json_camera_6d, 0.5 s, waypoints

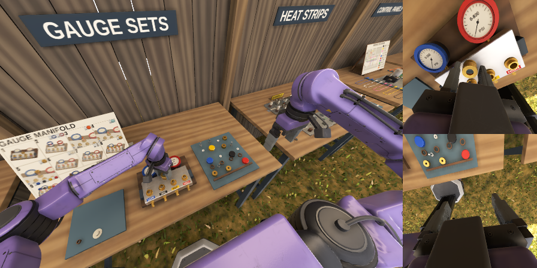R 281 29 486, 0 69 72, 92 -29 28, 94. L -172 186 621, 0 69 72, 93 25 -25, 41. Base. Camera 643, 0 -69 -72
{"right": {"position": [0.281, 0.029, 0.486], "rotation": [-0.398, -0.660, 0.637, 0.917, -0.286, 0.277], "gripper": 0.094}, "left": {"position": [-0.172, 0.186, 0.621], "rotation": [0.356, -0.674, 0.648, 0.935, 0.255, -0.248], "gripper": 0.041}, "base": [0.000, 0.000, 0.000]}

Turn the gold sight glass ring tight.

{"right": {"position": [0.281, 0.029, 0.486], "rotation": [-0.398, -0.660, 0.637, 0.917, -0.286, 0.277], "gripper": 0.094}, "left": {"position": [-0.172, 0.186, 0.621], "rotation": [0.357, -0.673, 0.648, 0.934, 0.256, -0.249], "gripper": 0.000}, "base": [0.000, 0.000, 0.000]}
